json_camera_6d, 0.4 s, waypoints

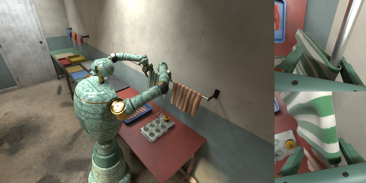R 288 -85 1319, 38 56 74, 68 -71 19, 77. L 138 -190 1479, 36 56 75, 69 -70 19, 77. Base. Camera 1084, 2 -84 -55
{"right": {"position": [0.288, -0.085, 1.319], "rotation": [-0.627, -0.434, 0.647, 0.683, -0.706, 0.187], "gripper": 0.077}, "left": {"position": [0.138, -0.190, 1.479], "rotation": [-0.630, -0.445, 0.637, 0.687, -0.701, 0.189], "gripper": 0.077}, "base": [0.000, 0.000, 0.000]}

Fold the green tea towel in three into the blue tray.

{"right": {"position": [0.292, -0.080, 1.325], "rotation": [-0.627, -0.435, 0.647, 0.682, -0.707, 0.186], "gripper": 0.077}, "left": {"position": [0.140, -0.186, 1.485], "rotation": [-0.629, -0.445, 0.637, 0.687, -0.703, 0.187], "gripper": 0.077}, "base": [0.000, 0.000, -0.001]}
